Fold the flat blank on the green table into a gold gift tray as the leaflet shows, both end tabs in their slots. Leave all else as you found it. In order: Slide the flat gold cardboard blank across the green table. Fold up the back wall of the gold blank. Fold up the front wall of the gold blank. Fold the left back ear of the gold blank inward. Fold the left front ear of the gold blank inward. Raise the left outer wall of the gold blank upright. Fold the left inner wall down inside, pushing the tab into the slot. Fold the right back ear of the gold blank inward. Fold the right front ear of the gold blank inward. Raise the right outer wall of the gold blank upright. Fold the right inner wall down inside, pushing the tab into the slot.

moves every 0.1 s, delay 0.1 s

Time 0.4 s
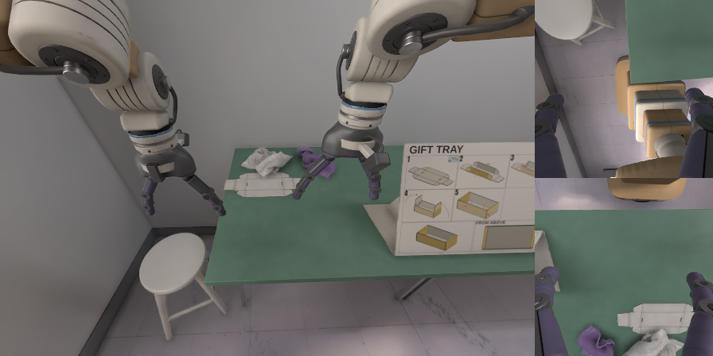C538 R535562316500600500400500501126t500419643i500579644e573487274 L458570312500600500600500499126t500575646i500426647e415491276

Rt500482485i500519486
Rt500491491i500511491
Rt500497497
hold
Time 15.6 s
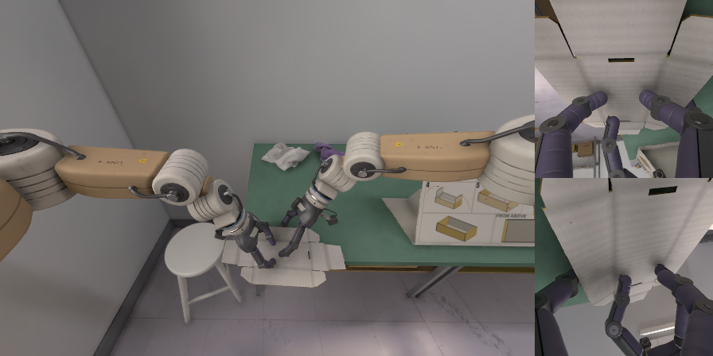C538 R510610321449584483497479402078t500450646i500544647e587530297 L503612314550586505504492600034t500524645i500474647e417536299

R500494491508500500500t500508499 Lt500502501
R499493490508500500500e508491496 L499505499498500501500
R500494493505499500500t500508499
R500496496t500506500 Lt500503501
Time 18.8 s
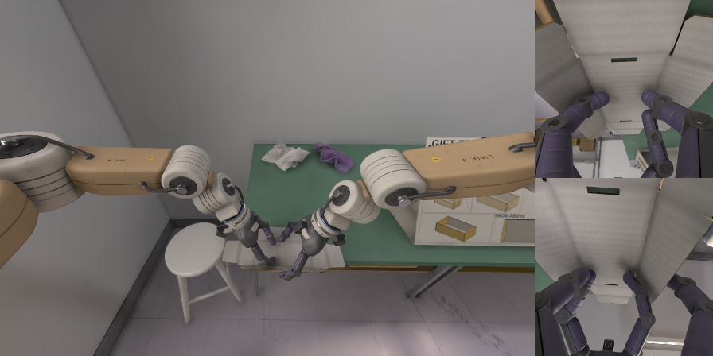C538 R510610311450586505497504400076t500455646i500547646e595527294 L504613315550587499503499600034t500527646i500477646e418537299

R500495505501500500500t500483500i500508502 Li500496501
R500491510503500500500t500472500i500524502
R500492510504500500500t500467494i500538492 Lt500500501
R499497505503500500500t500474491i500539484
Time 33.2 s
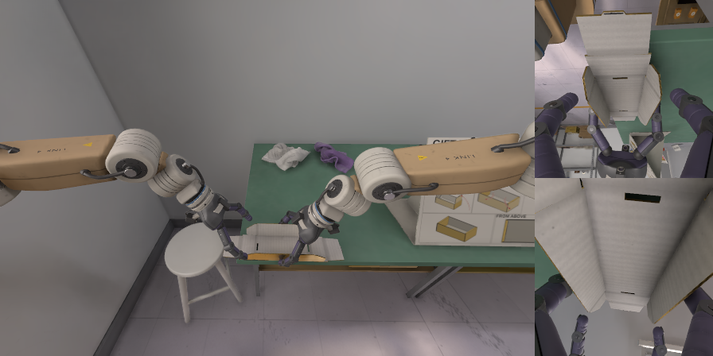C538 R510612320450586511499512401091t500445645i500553647e593528295 L486603320557582499502500600100t500558646i500442646e399534293

R500499499499500500500t500510501i500485500
R500500499498500500500t500513500i500480499
R500500499498500500500
R501500499498500500500t500510499i500483498 L500501499
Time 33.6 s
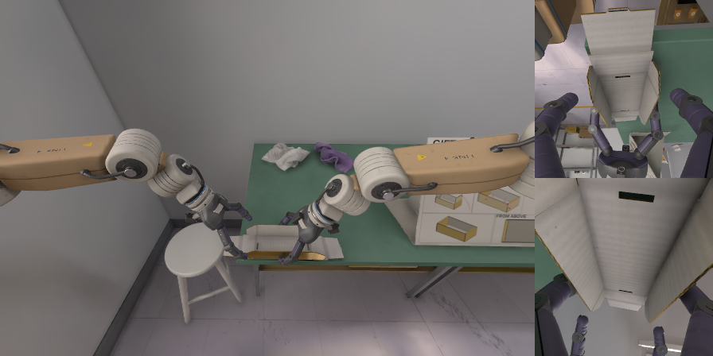C538 R510612320450586510499510401078t500451646i500546647e593528295 L486603320557582499502500600100t500558646i500442646e399534293

R501500500497500500500t500511499i500484498 L500504498
R501501500t500511499i500484498 L500508498
R500501499498500500500t500509500i500486499 L500511497500499500500
Rt500505500i500490499 L500509497
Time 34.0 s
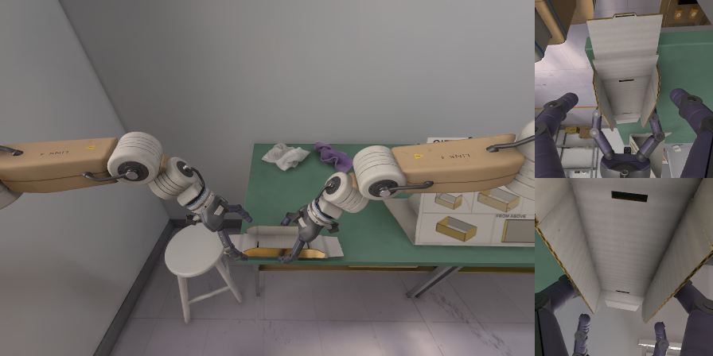C538 R510612321450586507499507400070t500456646i500542646e592529295 L486606320557582499502500600100t500558646i500442646e399536293

Rt500502500i500493500
Rt500501500i500496500
Rt500501500i500497500
Rt500501501i500498500
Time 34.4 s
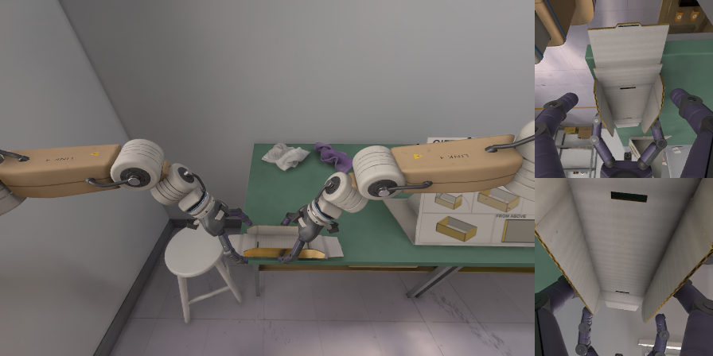C538 R510612321450586506499506400073t500454646i500543647e592529295 L486608319557582499501500600100t500558646i500442646e399537293

hold
Rt500501500i500498500
Rt500503500i500497500
Rt500505500i500493500
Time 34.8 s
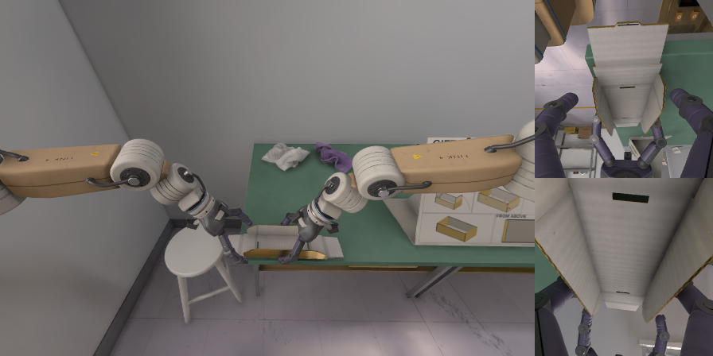C538 R510613320450586506499506400076t500453646i500545647e592529295 L486607319557582499501500600100t500558646i500442646e399537293

Rt500507500i500490499
Rt500507500i500488499 L501503498
Rt500505500i500490499 L502509496
Rt500503500i500493500 L502509490
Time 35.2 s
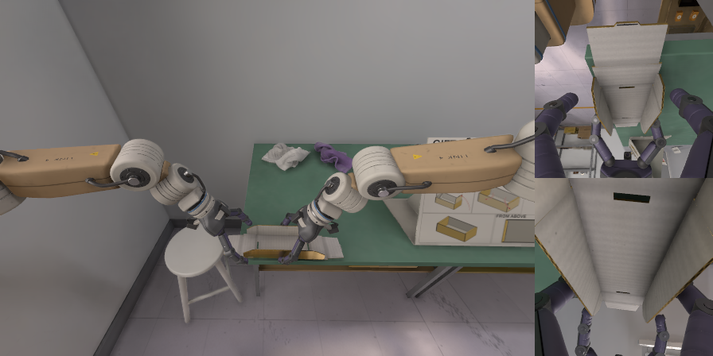C538 R510613320450586506499506400073t500455646i500544646e592529295 L486608319557582499501500600100t500558646i500442646e399537293

Rt500502500i500495500 L502505484e498501499
Rt500501500i500496500 L503500481
Ri500496500 L505499478
Rt500500501i500497500 L511499481500500500500
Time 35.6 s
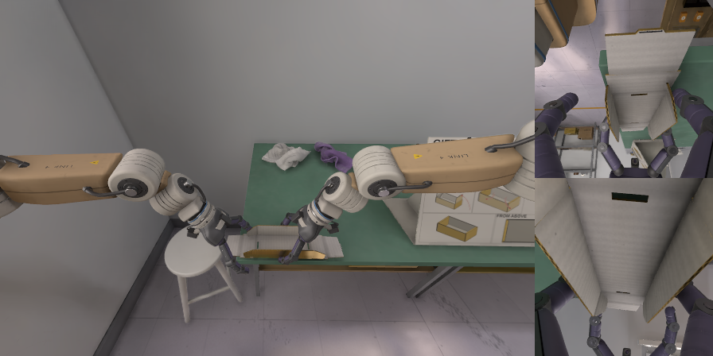C538 R510612320450586506499506400074t500454646i500544647e592529295 L487611314557582500501500600102t500560646i500442646e398538292

R500499500500500500500 L516500487
L521499496t500497500
Rt500504500i500492500 L523498504
Rt500509499i500486499 L518498507t500498500
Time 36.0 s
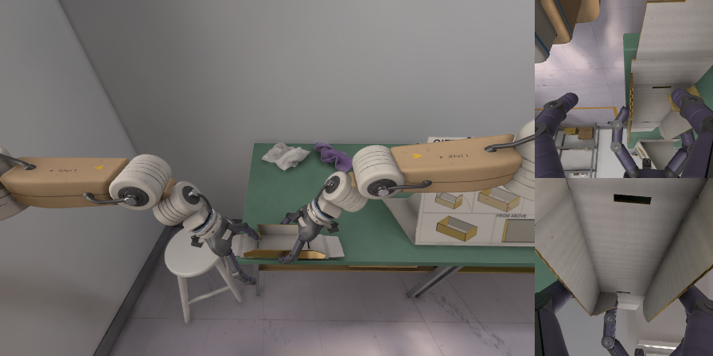C538 R510612321450586506499506400076t500453647i500545647e592529295 L493611309557582500500500600101t500559646i500442646e402538294

Rt500512499i500481498 L509499504
Rt500510499i500484498 L494499496
Rt500506500i500488499 L481498487t500501500
Rt500504500i500492500 L471498482
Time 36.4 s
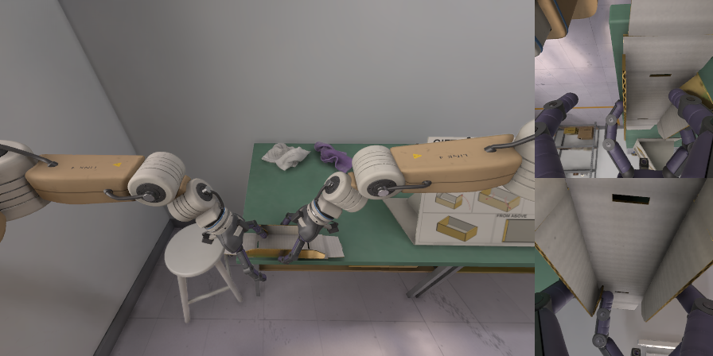C538 R510612320450586506499506400071t500455646i500543647e592529295 L495611310557582500501500600099t500557646i500442646e402539295

R500498499t500502500i500494500 L467499479t500501500
Rt500502500i500496500 L470500475t500501500
Rt500501500i500496500 L476499472
Rt500501500i500497500 L489499472e488498492
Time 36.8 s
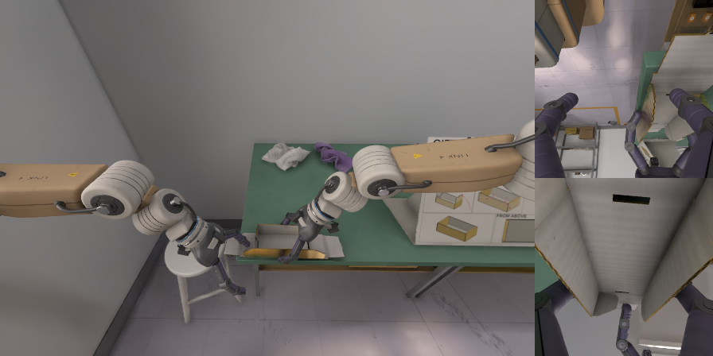C538 R510612320450586506499506400073t500454646i500544647e592529295 L484611303557582500500499600100t500558646i500442646e393539289

Ri500497500 L502499474
L512499484
Rt500503500i500494499 L516500496
Rt500505500i500491499 L514499510
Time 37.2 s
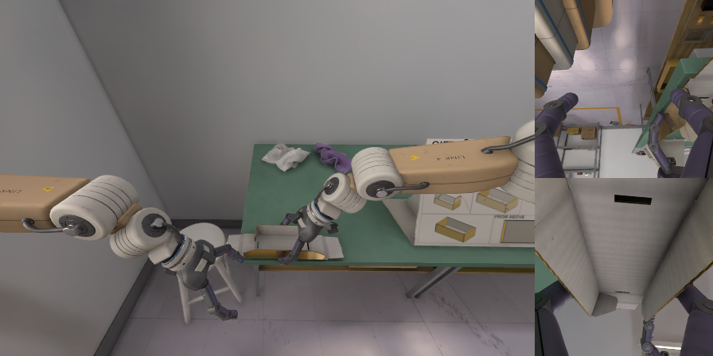C538 R510613321450586506499506400075t500453646i500545647e592529296 L483612293557582500500500600100t500558646i500442646e391540288

Rt500506500i500490499 L508498517
Rt500505500i500491500 L506498519
Rt500503500i500494500 L508498516
Rt500502500i500496500 L513498511t500503500
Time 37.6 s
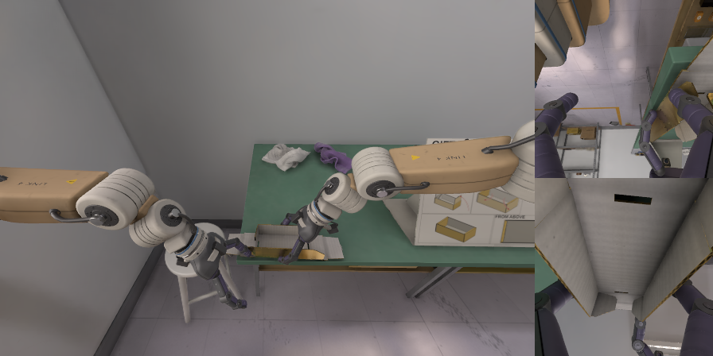C538 R511613321450586506498506400073t500454646i500543647e592529295 L488612300557582499501500600097t500555646i500442646e396540292

Ri500497500 L518499505t500504500
Rt500502500i500498500 L521499498t500505499
L521499492
L515498491
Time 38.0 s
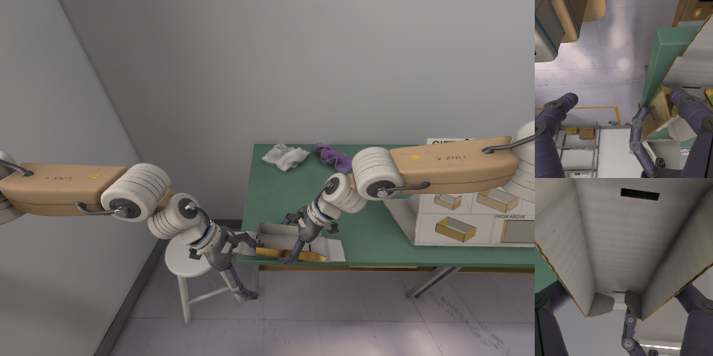C538 R511613321450586506499506400074t500453646i500544647e592529295 L494612302557582500500500600101t500559646i500442646e401540294

Rt500504500i500493499 L507498494
Rt500507500i500487499
Rt500508500i500485499 Lt500498501
R500499499t500506500i500488499
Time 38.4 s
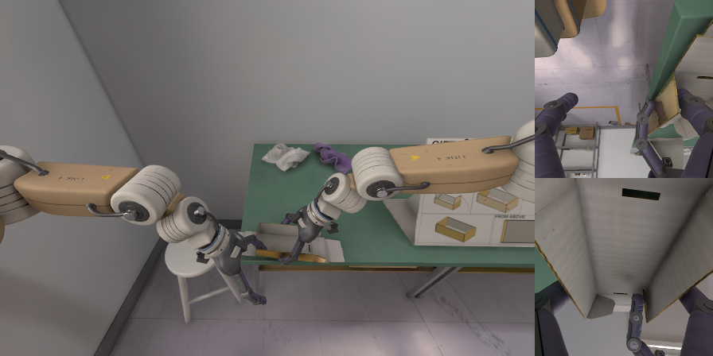C538 R510613321450586506499506400073t500454646i500544647e592529295 L497612300557582500500500600103t500561645i500442646e404540296

Rt500503500i500492499
Rt500502500i500494500 Lt500498500
Ri500495500 L496498503500501499500t500499500i500510500
Rt500501500i500496500 L487496512500504497500i500512500
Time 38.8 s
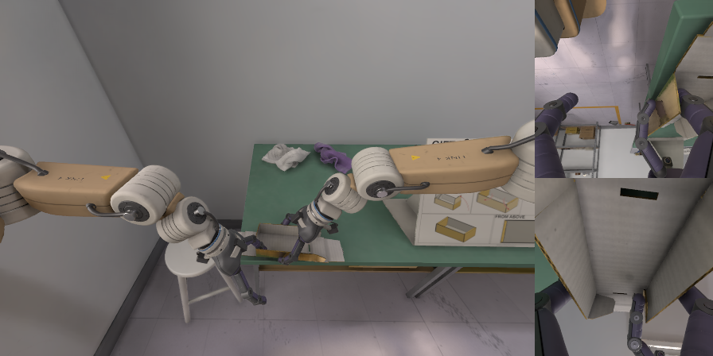C538 R510613321450586506499506400074t500454646i500544647e592529295 L497612300557582500501500600101t500560646i500442646e404541295

L475495521500506496500i500512500
Rt500501500i500496500 L464495525500504494500i500512500e466500482
Rt500502500i500495500 L456497528500502493500i500512500
Rt500504500i500493499 L452499533500500493500i500512500
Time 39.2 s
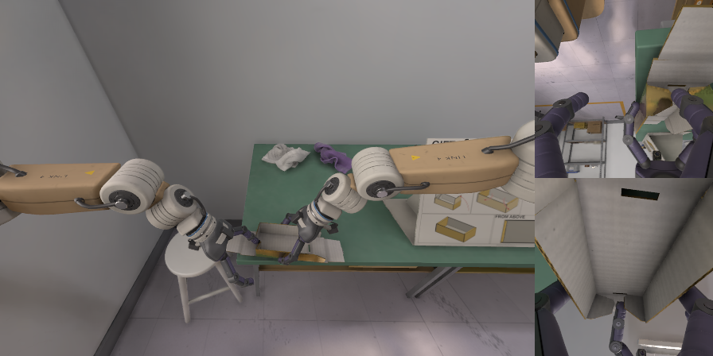C538 R510613321450586506499506400075t500453646i500545647e592529295 L486610309563578496507500600086t500559646i500457646e391541288

R500496499500499500500t500505500i500492499 L453502534499499493500i500512500
R498491498500498500500i500491499 L460506528499498494500t500494500i500502500
R497484497500497500500t500504500i500493500 L469508517500497496500t500488500i500506499
R496479496500496500500t500503500i500495500 L484505503500496498500t500487500i500505500
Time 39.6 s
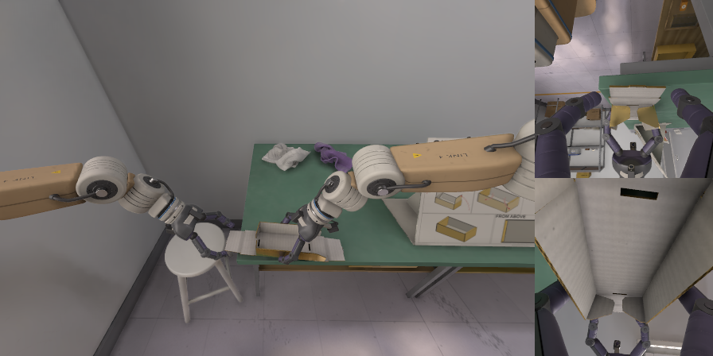C538 R510611320450587505500506400074t500454646i500544646e592528295 L470611321569572496506500600074t500558646i500468647e384543283

R497478496500496500500t500502500i500496500 L500501495500496500500t500485500i500505500
R499484497i500496500 L517499494t500488500
R501491499t500501500i500497500 L529499497t500488500
R501500499e498498500 L535499499t500488500
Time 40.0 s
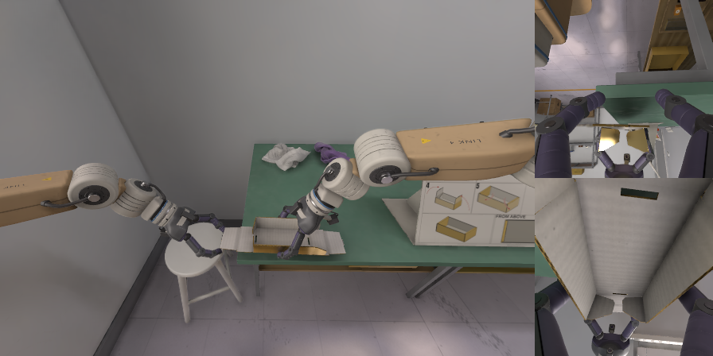C538 R509604319450587503505506400075t500453646i500545646e592524294 L468612321571571499501500600051t500540646i500472646e382545282

R501507499t500502500i500495500 L533498499500499500500t500498500i500505500
R500514499t500505501i500491500 L522497498498497500500t500498500i500501500
R500518499t500506500i500490499 L512496498493493499500t500497499i500503499
R500518498 L505494499486486499500t500491499i500508498e503500502
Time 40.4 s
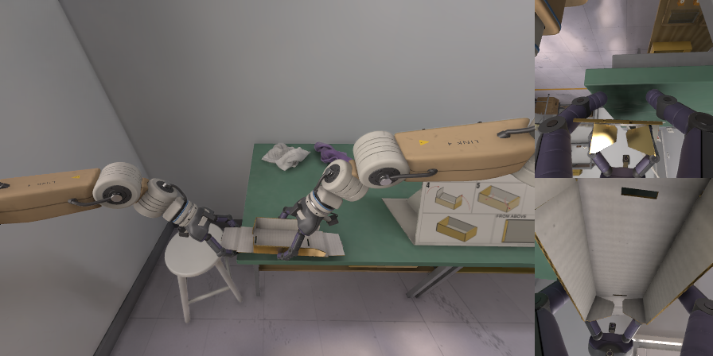C538 R509607319450587503505506400075t500453646i500545647e591524294 L480612321570571499499502600042t500533646i500475646e388546287

R500515498t500504500i500493500 L503491499481481498500t500488498i500515496
R501510498t500503500i500496500 L505489499478478498500t500499501i500497501
R501506499t500503500i500498500 L506489498477478498500i500491502
Rt500502500i500498500 L506488498476478498500t500505501i500487503
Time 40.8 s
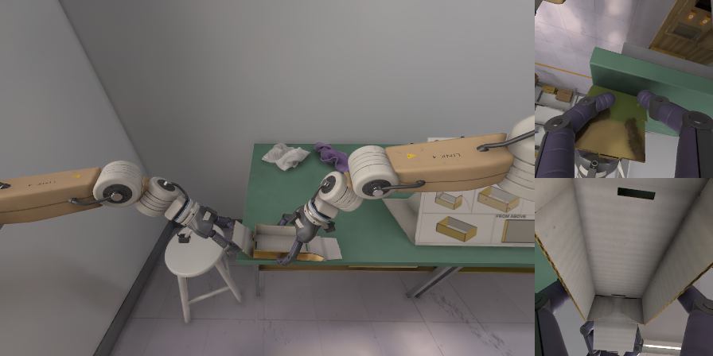C538 R509613319450587502505505400073t500453646i500543646e590528296 L482609321572569500476526593023t500523645i500483644e389547287

L507488498475478497500i500491502
Rt500501500i500497500 L509490498476478498500i500493501
Ri500498500 L512492498477479499500
L514494498479481500500
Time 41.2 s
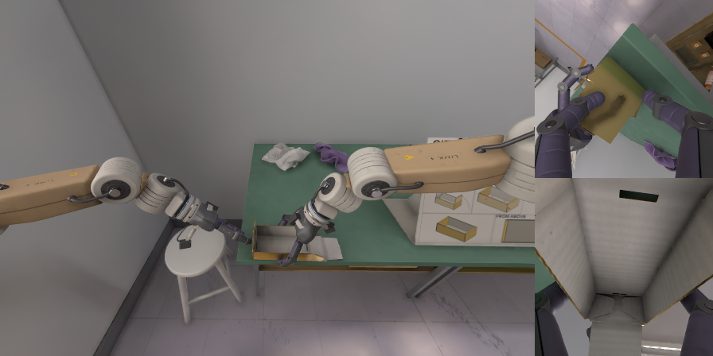C538 R509614319450587502505505400075t500453646i500544646e590529296 L485605320575567499451555568040t500528646i500471647e389548287

L516496498482484504500i500497500
Rt500502500i500496500 L516499498487487510500e524489515
L516501498491490516500e534480520
Rt500503500 L513504499496494520500i500500501e540476519
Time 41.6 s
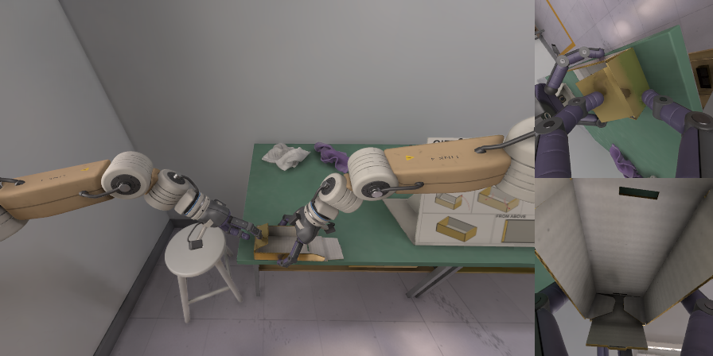C538 R509614319450587502505505400075t500453646i500544646e590529296 L490604320571570499435566538041t500528646i500470647e394548290

L509504499499497519500
L504501499500499511500i500502500
Li500503500
hold
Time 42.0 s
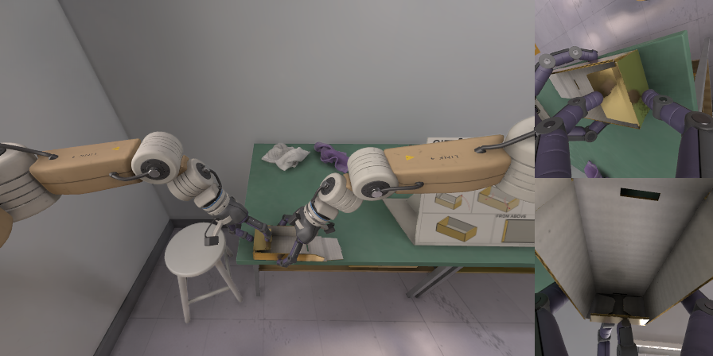C538 R508614319450586503505506400075t500453646i500545646e590529296 L493606320553585500420551531042t500528646i500470647e407540296

Li500503500
Li500503499
Li500504499
hold
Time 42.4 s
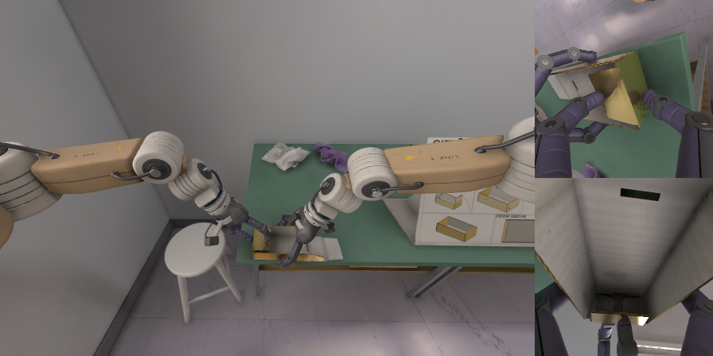C538 R509614319450587503505506400075t500453646i500545646e590529296 L493606320553585500420550531040t500528646i500471647e407540296

hold
hold
hold
L501501498499498507500i500502500
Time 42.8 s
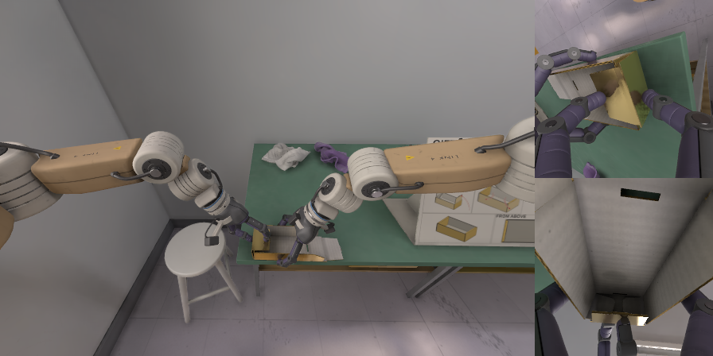C538 R509614319450587503505506400075t500453646i500545646e590529296 L493606320553585500420550532038t500528646i500473647e407540296

Rt500506500i500491500 L502502498498496513500
Rt500510500i500485499 L503500498498496510500i500502500
Rt500513499i500481498
Rt500511499i500482498
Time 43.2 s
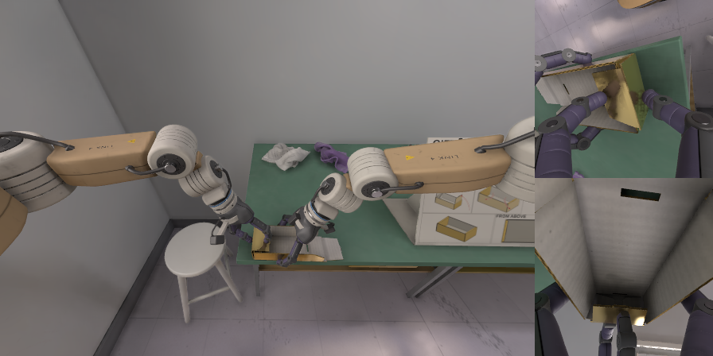C538 R509614319450587503505506400073t500454646i500544646e590529296 L494607320543590500413542527037t500528646i500474647e414536298

Rt500509500i500485499 Li500501500
Rt500506500i500488499
Rt500504500i500491499
Rt500503500i500493500 L499500499i500500499
Rt500503500i500494500
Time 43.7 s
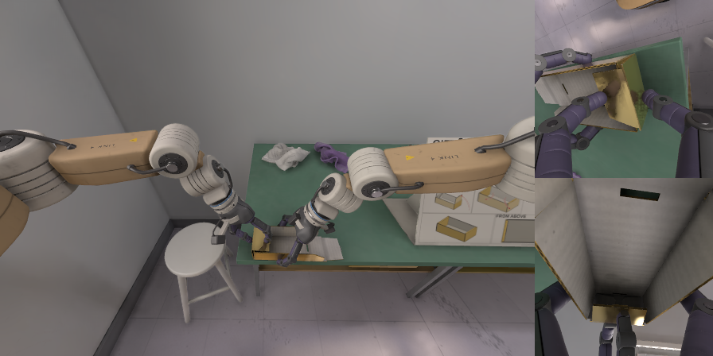C538 R509614319450587503505506400072t500455646i500544646e590529296 L494607320543590500413541527037t500528646i500474647e414536298

hold
Rt500505500i500490499 Li500501500
Rt500507500i500488499
Ri500487499
Ri500488499 Lt500495500i500499500
Rt500506500i500489499
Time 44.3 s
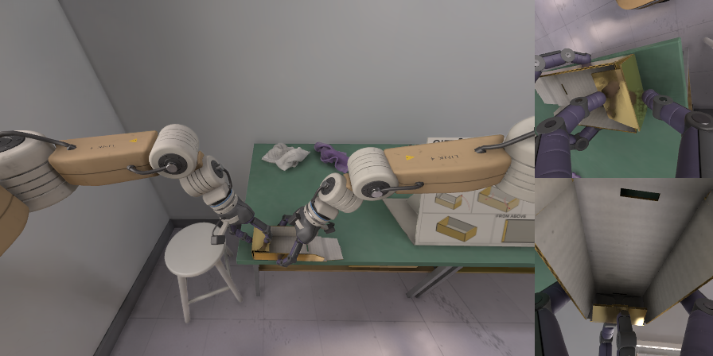C538 R509614319450587503505506400073t500455646i500544646e590529296 L493607320543590500413541527038t500528646i500473646e414536298

Rt500505500i500490499 Lt500495500
Ri500490500 L500499498t500495500
Ri500491500 Lt500498500
Lt500495498i500509498
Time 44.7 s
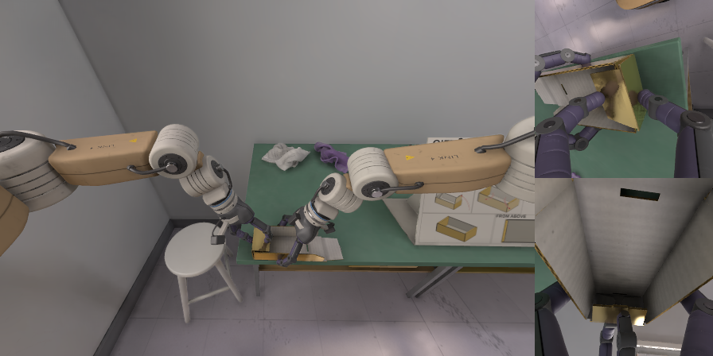C538 R509614319450587503505506400073t500455646i500544646e590529296 L493607320543590500413541527034t500522646i500471646e414536298

Ri500490499 L500500499500498504500
Rt500506500i500489499 L500502499498495511500t500495498i500509498
Ri500488499 L501504499497492516500
Ri500489499 L501505499498491518500
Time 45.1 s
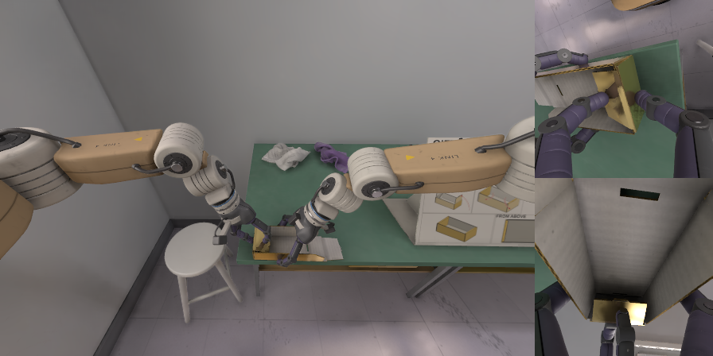C538 R509614319450587503505506400073t500455646i500544646e590529296 L493608320537593500410536523026t500519645i500477645e419535299

L500506498498491519500t500497500i500504500e549481498
L500505498499492518500i500503500e551476493
L500504499500493516500t500498500i500503500e547481491
Rt500505500i500491500 L500502499501494513500t500497500i500504500e540487490
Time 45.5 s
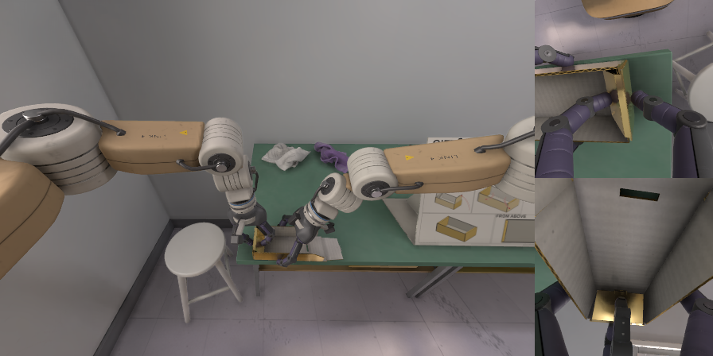C538 R508614319450587502505505400072t500454646i500544646e589529296 L492611319509600500401509510018t500515644i500481644e441525297

L499500499501495508500t500497499i500505499
L498498499500496500500t500496499i500506499
Rt500506500i500490499 L497496499500497494500t500495498i500508498
Rt500507500i500488499 L496495499500498490500t500494499i500509498
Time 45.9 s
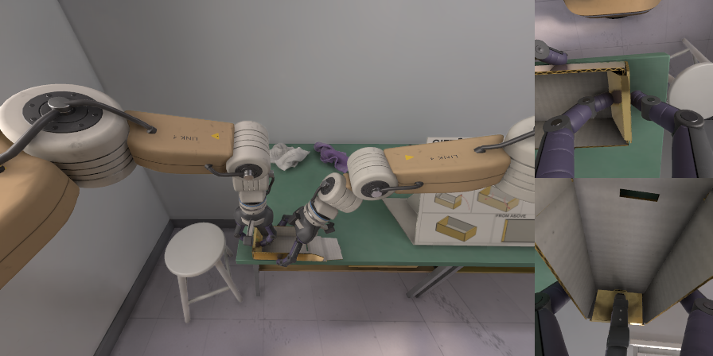C538 R508614319450586502505506400073t500454646i500544647e589529296 L492611320502600500400502503015t500513644i500482645e443523297

L497495499500499491500t500494498i500511497
Ri500489499 Lt500493498i500513496
Rt500506500i500490499 Lt500492497i500516494
Lt500491497i500517494
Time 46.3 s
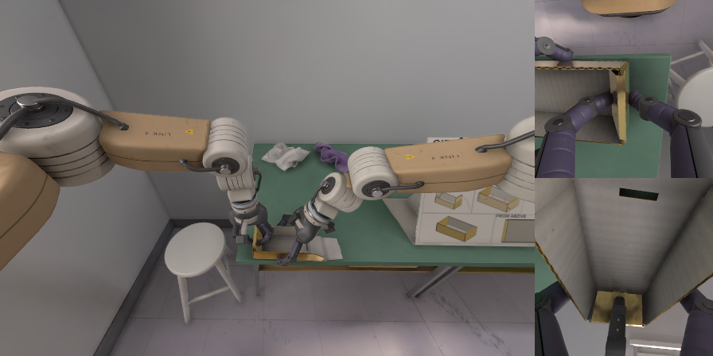C538 R509613319450586503505506400072t500454646i500543647e590529296 L492610320511599500401511501013t500511644i500482645e437524298

Ri500491500 Lt500490496i500518493
Rt500505500i500492500 Lt500489495i500520492
Lt500488495i500521491
Rt500506500i500491499 L499498499500499499500t500487494i500522490
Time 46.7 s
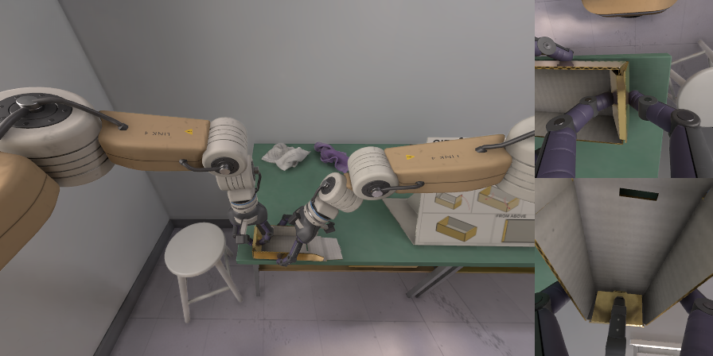C538 R508613319450586503505506400073t500454646i500543647e590529296 L492610320511599500401511501011t500511645i500483645e437524298

Rt500507500i500490499 Lt500486494i500523490
Li500524489
Rt500506500 Lt500485493i500526488
Lt500484492i500526487
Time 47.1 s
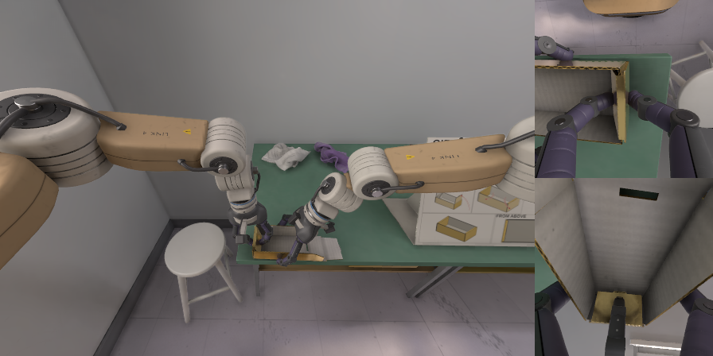C538 R509613319450586503505506400072t500454646i500543646e590529296 L492610320512599500401512501007t500510645i500486645e436524298

Rt500505500i500491500 Lt500483492i500523488
Ri500492500 Lt500482491i500523488
Li500524487
Lt500482490i500526486
Lt500481490i500527485
Ri500491500 Lt500480489i500528484
Li500529483
Lt500479488i500530482
L500498499500500501500t500481489i500527484
L500501499500500506500t500485493i500521489
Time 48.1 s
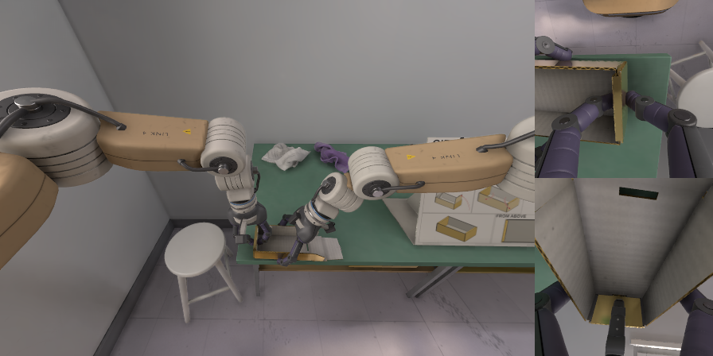C538 R509613319450586503505506400073t500454646i500543646e590529296 L492610320512599500401512501002t500508644i500489644e436524298

L501503499500500510500t500489495i500516492
L501504499500500511500t500491496i500512494
Rt500507500i500490499 L501503498500500510500t500492497i500510496
Ri500489499 L500503498501500507500t500493497i500508497
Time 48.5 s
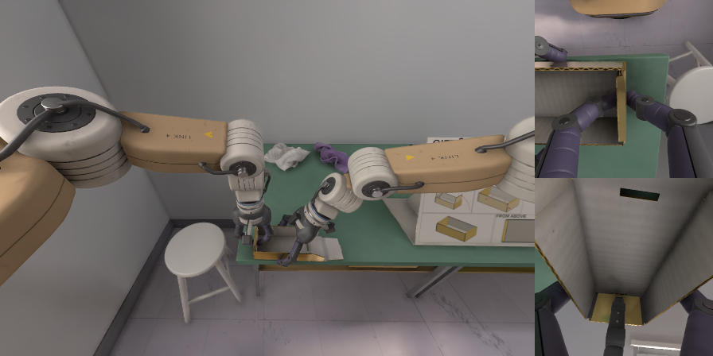C538 R509614319450587502505505400073t500454646i500543647e590529296 L492611320501600500400501501003t500508645i500489644e446524296

L500503498501500505500t500494498i500507498
Ri500490500 Lt500495498i500506498
Rt500506500i500491500 Li500505498
Rt500505500i500492500 Li500505499
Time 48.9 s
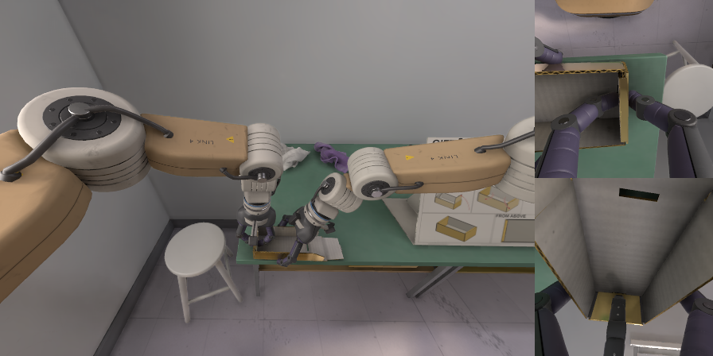C538 R509614319450587502504505400072t500454646i500543646e589529296 L492612320493600501400493500003t500509645i500489644e452524295

Li500504499
Rt500506500 Lt500496498
Ri500491500 L499500499499503499500t500498499i500502499
L500497499499507498500t500501500i500499500
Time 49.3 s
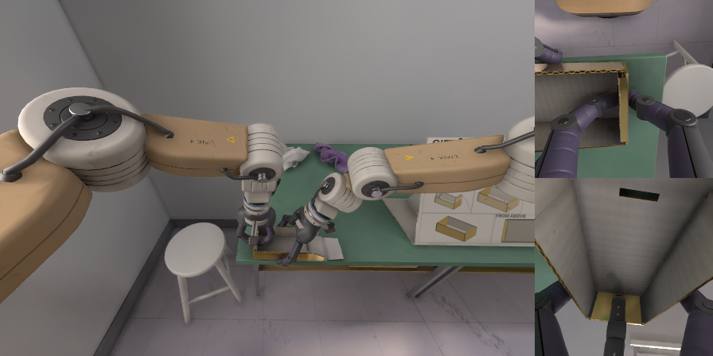C538 R509614319450587502505505400072t500454646i500543647e590529296 L492612320493600501400493501004t500509645i500489644e452524295

L499489499499517496500t500502500i500498500
Rt500505500 L498479499499528494500
Ri500493500 L498474498500535494500e484476496
Rt500504500 L498475498500538494500i500501500
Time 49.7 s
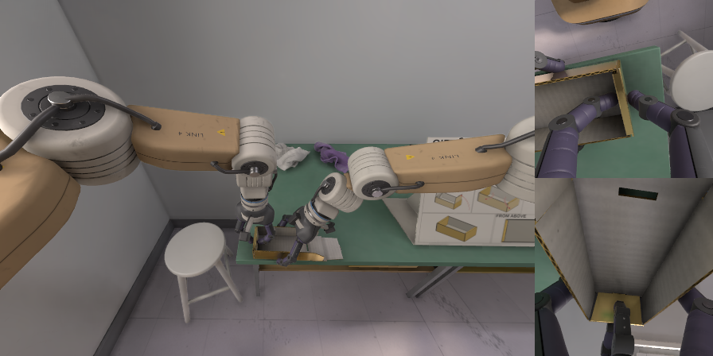C538 R509613319450586502505506400072t500454646i500543647e590529296 L492606320499600500404499529009t500512645i500487644e447517294

L499480498500540496500i500503500
Rt500505500i500493499 L500487499501541498500t500503500i500501500
Ri500492499 L502493499502541500500t500504501i500498502
L502497499502541500500t500504501i500497502
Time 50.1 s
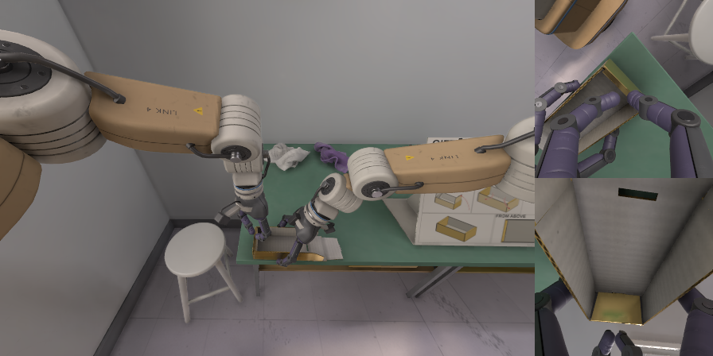C538 R509614319450586502505506400072t500454646i500543647e590529296 L492600320504600500430502572007t500512645i500489644e444512292

L501500499501541500500i500497502
Rt500504500i500494500 L499503499501540500500i500498501
L499505499501531500500
L499506498501521500500t500501500i500499500
